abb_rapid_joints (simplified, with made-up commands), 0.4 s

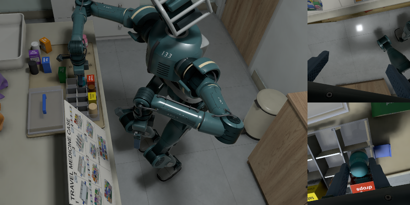R joints 89 56 -92 116 -91 89 -95, 404 -226 880, -1 0 -100, -42 -91 1, 38. L joints 124 62 -106 116 111 -97 7, 381 268 1022, 0 0 -100, -72 -69 0, 110. Torso joints 325. Base. Camera 783 780 2008, -42 -48 -77, -82 57 9
T_ROB_R: MoveAbsJ [89.3,56.2,-91.5,116.3,-90.9,88.7,-95.4], v10, fine, tool0;
T_ROB_R: g_MoveTo 38.3;
T_ROB_L: MoveAbsJ [124.5,62.0,-105.7,115.9,110.7,-96.8,6.7], v10, fine, tool0;
T_ROB_L: g_MoveTo 110.0;
Set_torso [325.2];
Set_base [0.0,0.0,0.0];

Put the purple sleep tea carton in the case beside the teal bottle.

T_ROB_R: MoveAbsJ [93.3,58.5,-88.2,114.0,-86.4,93.8,-93.7], v150, fine, tool0;
T_ROB_R: g_MoveTo 62.4;
